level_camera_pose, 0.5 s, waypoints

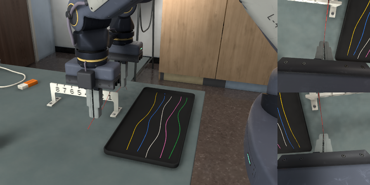R -43 316 732, 0 100 1, -96 0 28, 2. L -94 315 554, 0 100 0, 96 0 -27, 2. Base. Camera 1215, 1 43 90, 100 -2 0
R489579433500600501404500528002 L477579388500600500596500473002 B500500500

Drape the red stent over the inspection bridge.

R488586430500600501404500527011 L477586392501600500596499472010
